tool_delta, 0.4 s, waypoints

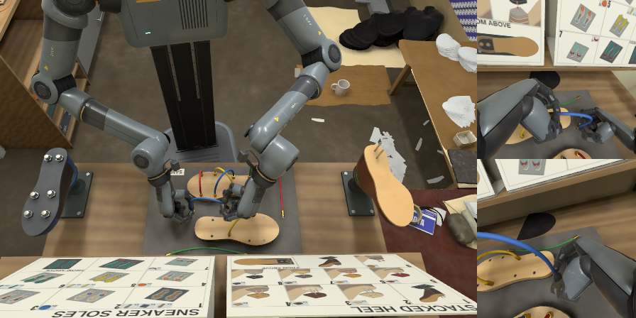R -114 939 342, 71 70 -1, -32 32 -89, 0, tips 16 37 108, 24 52 110, 6 44 69, -13 40 61. L -21 829 321, -69 70 19, -6 -32 95, 0, tips 17 -38 108, 24 -51 109, 6 -45 64, -14 -43 56. Base. Camera 998, 2 87 49, 100 -3 0

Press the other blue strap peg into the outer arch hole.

R559484538495503504501t502505498i500495497m500500499r500501499 L413446474492504504500t502489495i499510494m500500500r500500500 B500500500
